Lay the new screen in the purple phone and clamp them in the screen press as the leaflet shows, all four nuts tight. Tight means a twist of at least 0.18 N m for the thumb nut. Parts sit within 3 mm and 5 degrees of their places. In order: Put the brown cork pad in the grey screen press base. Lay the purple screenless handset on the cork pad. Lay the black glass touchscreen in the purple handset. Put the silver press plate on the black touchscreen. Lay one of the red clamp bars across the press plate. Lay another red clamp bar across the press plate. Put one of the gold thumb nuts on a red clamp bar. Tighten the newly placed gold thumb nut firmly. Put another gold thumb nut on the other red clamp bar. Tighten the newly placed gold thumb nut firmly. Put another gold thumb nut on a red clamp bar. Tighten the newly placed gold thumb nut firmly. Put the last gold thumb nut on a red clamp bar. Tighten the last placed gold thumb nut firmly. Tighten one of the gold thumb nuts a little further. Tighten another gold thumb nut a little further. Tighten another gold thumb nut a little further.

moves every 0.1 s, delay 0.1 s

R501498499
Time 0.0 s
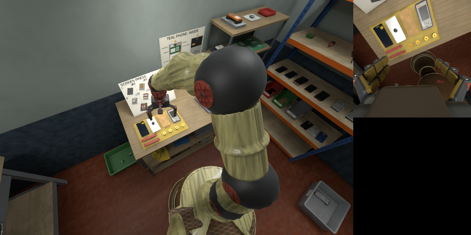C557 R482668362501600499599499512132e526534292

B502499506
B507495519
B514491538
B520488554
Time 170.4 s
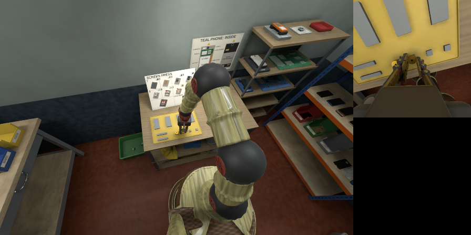C557 R516727367500600499600500497024e529564325

R510464506501490500500
R521462512500479500500
R534471522500471500500
R543485529499466500500
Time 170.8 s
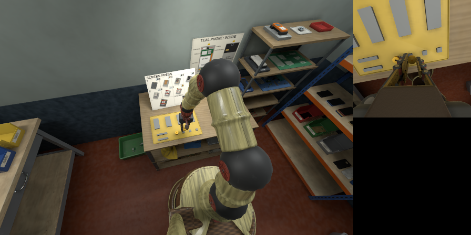C557 R520716369500600500599500510024e534556319

R548497531499463500500
R548499533500461499500
R548499531501459499500
R549498530501458499500
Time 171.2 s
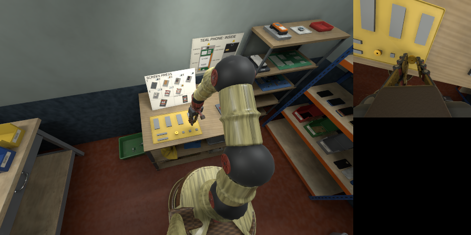C557 R537712381499600498583502556024e543557323

R549498531501457499500
R549499532501456500500
R548500532501455500500
R548499532501455500500
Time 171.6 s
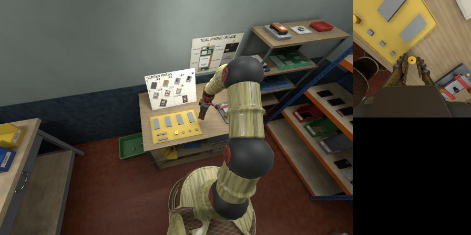C557 R555712394499600498537502593024e553562330

R548499531501456499500
R548499531501457499500
R548499530501458499500
R547498531501459500500
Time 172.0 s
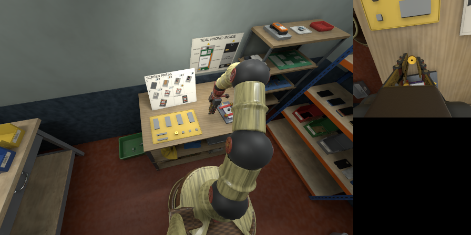C557 R574713407499600498477502597024e563569335

R546499531501461500500
R544501529501464500500
R535504523502466499500
R524505516502470499500
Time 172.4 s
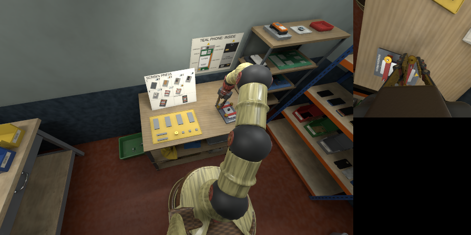C557 R592713420499600498430501572024e573578341

R511503507501481499500
R503500501
hold
hold
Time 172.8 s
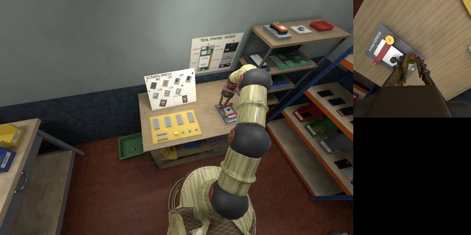C557 R599715424500600498413501549024e576583343

hold
hold
hold
R497498499
hold
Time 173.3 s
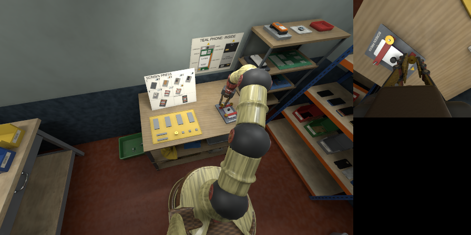C557 R599715424500600499413501549024e576583344

hold
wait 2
R500499499
R500500499
R500501499
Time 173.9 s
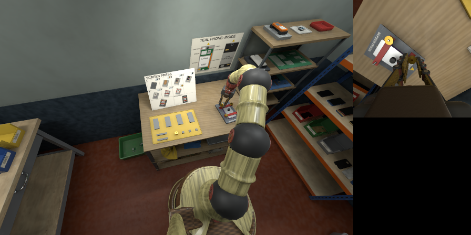C557 R598715424500600499413501550024e576583344

R499501499
R499502498
R499504498
R499506498
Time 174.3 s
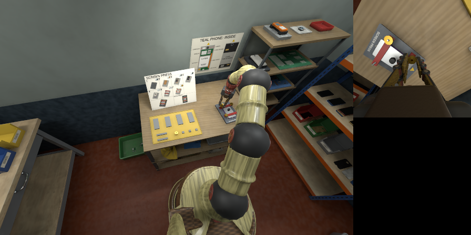C557 R599716424500600499413501550024e576584344

R499507499
R499506499
hold
hold
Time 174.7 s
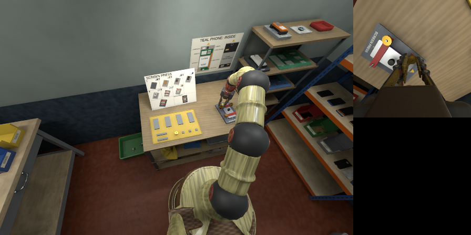C557 R599720424500600498413501549024e576586345

R499499499501523500500
R499499499501546500500
R499499499500559500500
R499499499500559500500
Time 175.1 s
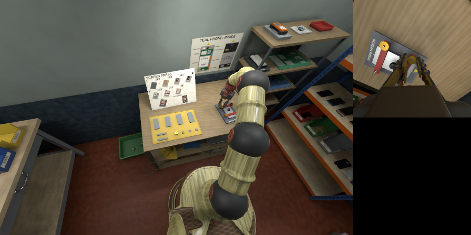C557 R599720424500600499431501573024e576586345

R499499499500559500500
R499499499500560500500
R499499499500560500500
R499499500500560500500
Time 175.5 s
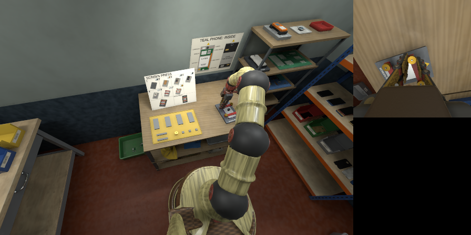C557 R599720424500600499506501600024e576586345

R499499500500559500500
R499499500500559500500
R499499500500560500500
R499499500500560500500
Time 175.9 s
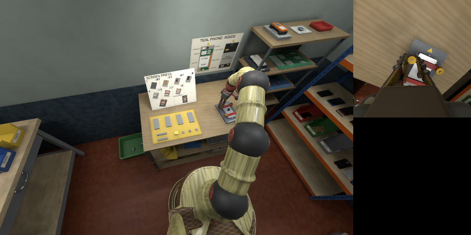C557 R599720424500600499577501564024e576586345

R499499499500560500500
R499499499500559500500
R499499499500559500500
R499499499500559500500
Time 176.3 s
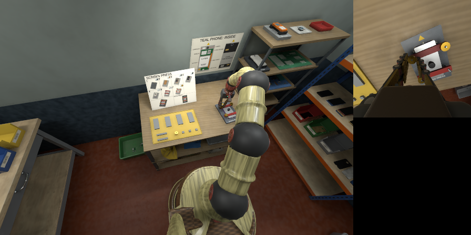C557 R599720424500600499599500487024e576586345

R499499499501560500500
R499499499501560500500
R499499499500560500500
R499499499500559500500
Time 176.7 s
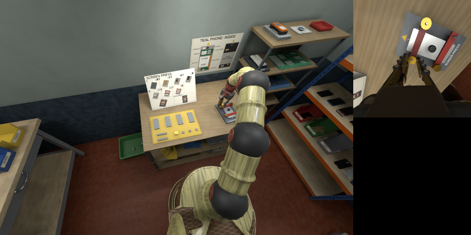C557 R599720424500600499558499418024e576586345

R499499499500559500500
R499499499500560500500
R499499499500560500500
R499499499500560500500
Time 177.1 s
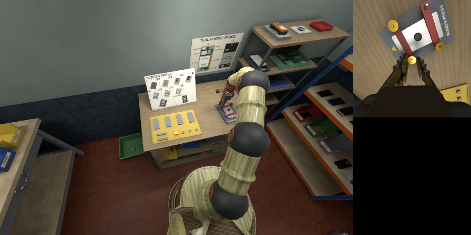C557 R599720424500600499479499402024e576586345

R499499499500560500500
R499499499500560500500
R499499499500559500500
R499499499500555500500
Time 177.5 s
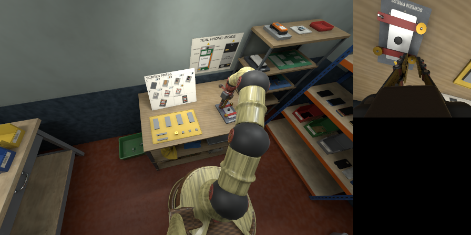C557 R599720424500600499414499449024e576586345

R499499499499537500500
hold
R499499499500503500500
hold
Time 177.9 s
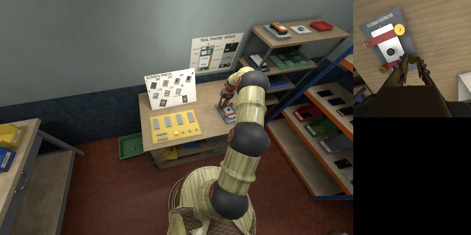C557 R599720424500600499400500500024e576586345

hold
R499499499500499500510
hold
hold
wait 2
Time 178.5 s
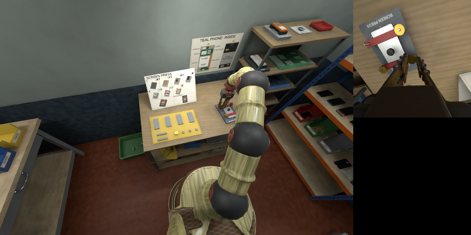C557 R599720424500600499400500500025e576586345

R499498499
hold
hold
R499498498500488500500
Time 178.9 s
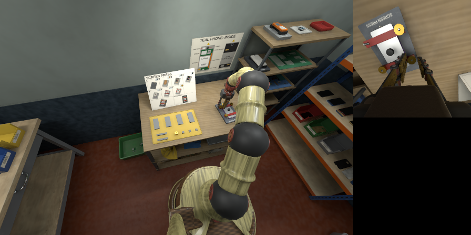C557 R598720424500600499400500499034e576586345

R499498498500466500500
R499498498500448500500
R500497499501441500500
R500498499500441500500
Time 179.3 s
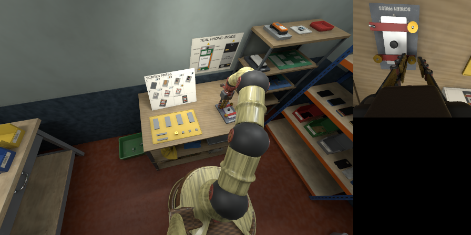C557 R598720424500600499412499452034e576586345

R500498499500441500500
R499498498500441500500
R499498499500440500500
R500498499500440500500
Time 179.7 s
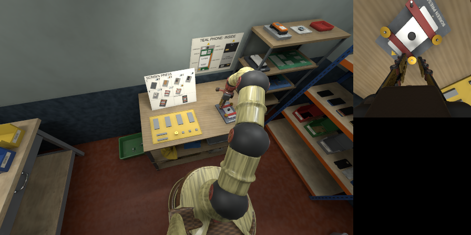C557 R599720424500600499475499403034e576586345

R500498499500440500500
R500498499500441500500
R500498499500441500500
R499498499500441500500
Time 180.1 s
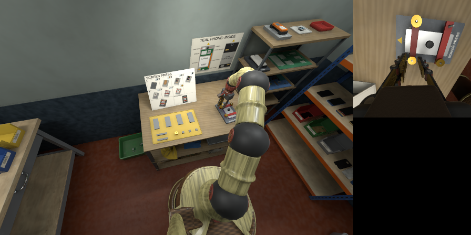C557 R599720424500600499554499416034e576586345

R499498499500440500500
R499498499500440500500
R500498499500441500500
R500498499500441500500
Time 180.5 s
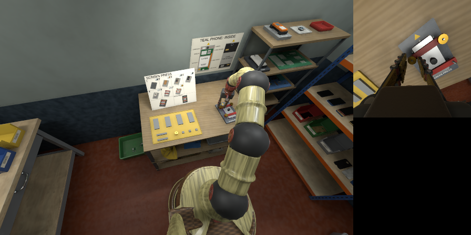C557 R599720424500600499599500483034e576586345

R499498499500441500500
R499498500500440500500
R499498500500440500500
R499498499501440500500
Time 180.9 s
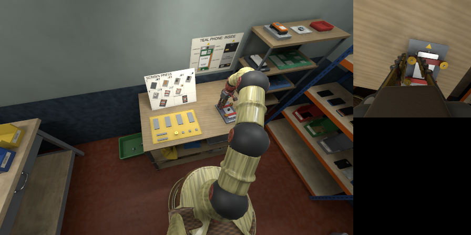C557 R599720424500600499579501561034e576586345

R498498499501441500500
R498497499500441500500
R499497499500441500500
R499498499500440500500
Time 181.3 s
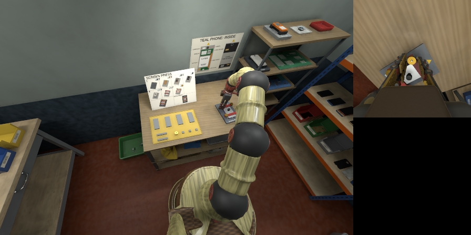C557 R599720424500600499510501600034e576586345

R499499498500440500500
R499498499500440500500
R499498498501441500500
R499498499501453500500
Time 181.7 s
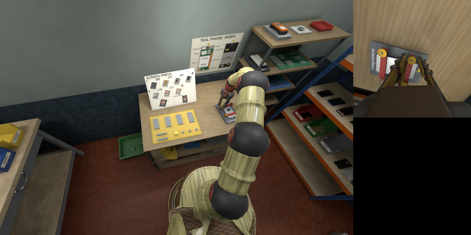C557 R599720424500600499433501575034e576586345

R499498498500475500500
hold
Re501499507
hold
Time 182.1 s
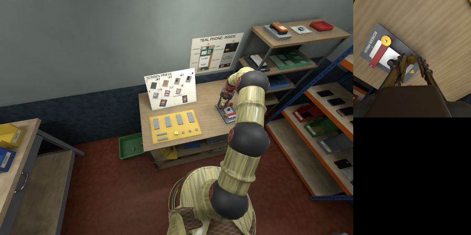C557 R599720424500600499413500549034e576586345

R499498499500500500500
hold
R499498499500500500483
R499498498
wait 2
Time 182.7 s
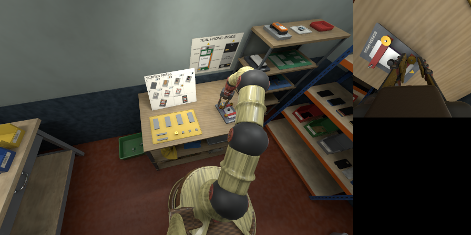C557 R598720424500600499413500550034e576586346

hold
hold
hold
hold
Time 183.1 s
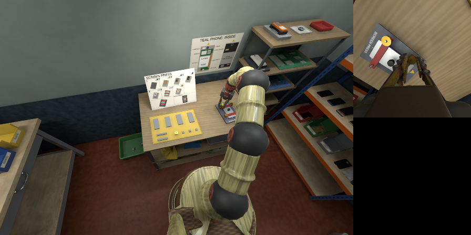C557 R598720424500600499413500550025e576586346

R499498499501504500492
R499498499501523500500
R499498500500544500500
R499498500500556500500
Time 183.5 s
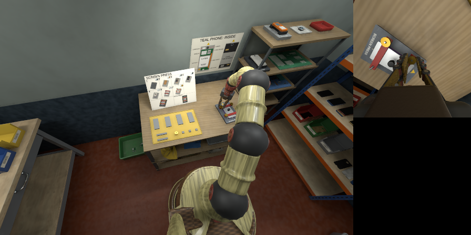C557 R598720424500600499419500559024e576585345

R499498500500559500500
R499498499500560500500
R499498499500560500500
R500498499500559500500
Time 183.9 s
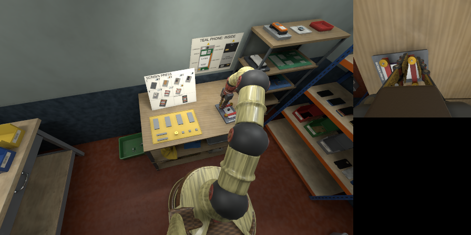C557 R599720424500600499486501599024e576586346

R500498499500559500500
R499498499500560500500
R499498499500560500500
R499498499500560500500
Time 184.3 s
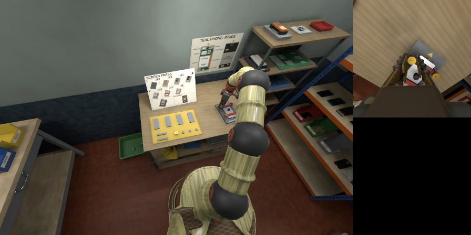C557 R599720424500600499563501578024e576585345

R499498499500559500500
R499498499500559500500
R499498499500560500500
R499498499500560500500
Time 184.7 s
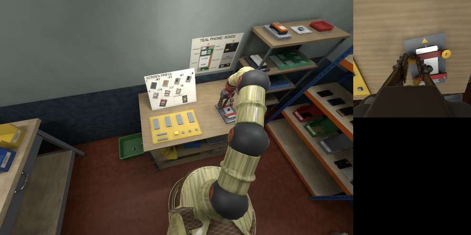C557 R599720424500600499600500508024e576585345

R499498499500560500500
R499498499500559500500
R499498499500559500500
R498498499500560500500
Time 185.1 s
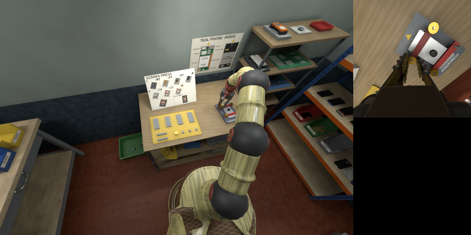C557 R599720424500600499573499432024e576586345

R498498499500560500500
R498498499500560500500
R498498499500559500500
R498498499500559500500
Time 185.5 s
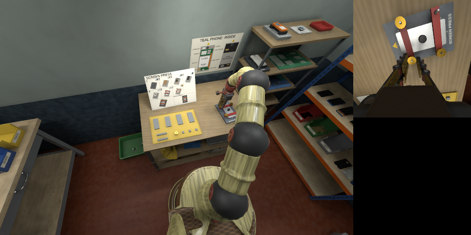C557 R599721424500600499500499400024e576586345

R498498499500560500500
R498498500500560500500
R499498500500560500500
R499498500500559500500
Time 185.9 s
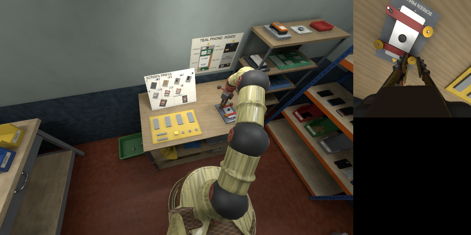C557 R598721424500600499426499432024e576586345

R499498500500556500500
R499498500500537500500
hold
hold
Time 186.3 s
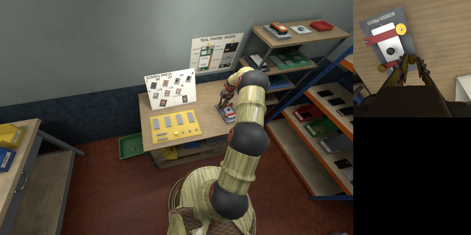C557 R598721424500600499400500497024e576586345

R499498499500500500500
hold
hold
R499498499500500500510
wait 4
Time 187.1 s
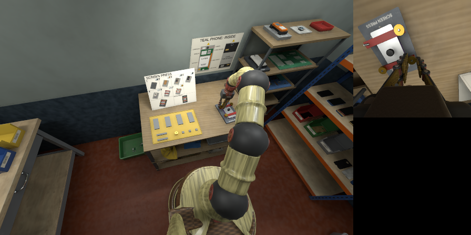C557 R598721424500600499400500500025e576586345

R499498499
hold
hold
R499498498500487500500
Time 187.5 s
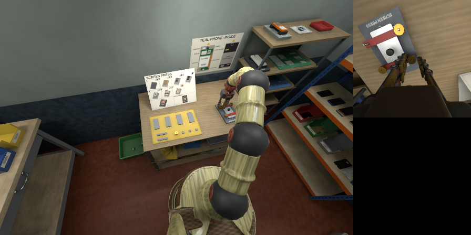C557 R598720424500600499400500500034e576586345

R499498498500466500500
R499498498501448500500
R500498499501441500500
R500498498500440500500
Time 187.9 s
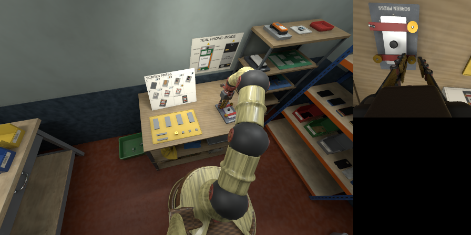C557 R598721424500600499412499452034e576586345

R500498499500441500500
R499498499500441500500
R500498499500441500500
R500498498500440500500
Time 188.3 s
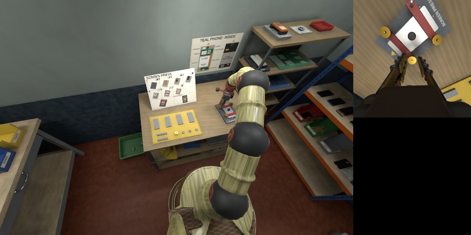C557 R599721424500600499475499403034e576586345

R500498499500440500500
R499498499500441500500
R499498499500441500500
R500498499500440500500
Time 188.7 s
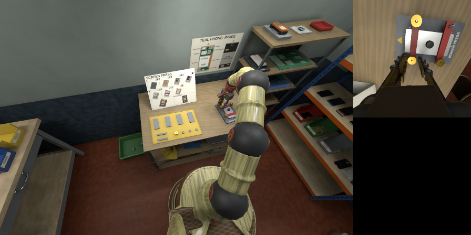C557 R599721424500600499554499416034e576586345

R500498499500440500500
R500498499500441500500
R499498499500441500500
R499498500501441500500
